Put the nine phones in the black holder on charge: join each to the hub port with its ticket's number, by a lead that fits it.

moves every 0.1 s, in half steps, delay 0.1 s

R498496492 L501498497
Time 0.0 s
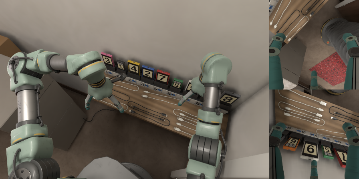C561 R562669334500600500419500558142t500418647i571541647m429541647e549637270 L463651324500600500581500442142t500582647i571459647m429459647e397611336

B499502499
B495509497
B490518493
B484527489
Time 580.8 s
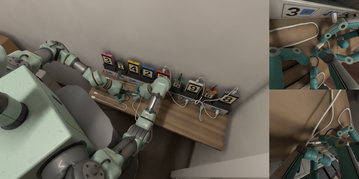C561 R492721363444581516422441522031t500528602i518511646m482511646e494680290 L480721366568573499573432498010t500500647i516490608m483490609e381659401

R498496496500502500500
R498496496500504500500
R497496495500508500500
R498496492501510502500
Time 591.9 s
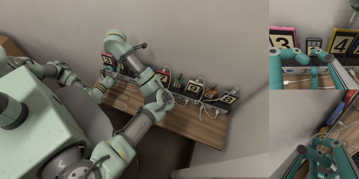C561 R489661389521588542468547418012t500528599i507501640m492501641e516639314 L465688390546514588576443469010t500500647i516490608m483490609e384679382

hold
R501496497 L501496497
R504498503499500498500 L507494497503500501500
R506500508 L519492493505502502500
R507504514498498496500 L537486489511502504500
R507506514498498496500 L555480485516504506500
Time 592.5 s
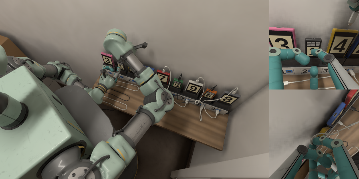C561 R489662390522588542469547417012t500528599i507501640m492501641e515639314 L467687390546513588576444468010t500500647i516490608m483490609e386679382

R507508510 L569476482521506507500
R504506503 L575472481522506509500
L574474482522506509500
L565476487520504508500
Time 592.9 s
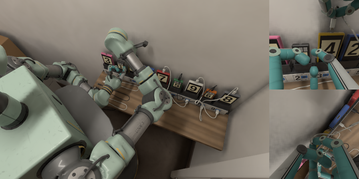C561 R490663392523588541470547417012t500528599i507501640m492501641e514639315 L478684387548505587578451460010t500500647i516490608m483490609e398679381

L548482494514504506500
L531488500
L519492507
L511494510
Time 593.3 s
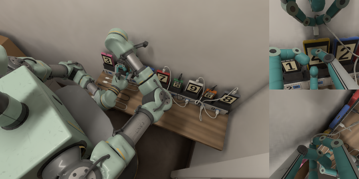C561 R490664392523588541470547417012t500528599i507501640m492501641e514639315 L486681387550500587578457455010t500500647i516490608m483490609e404678382

L506496508
L503498507
Lt500501500
Lt500502500
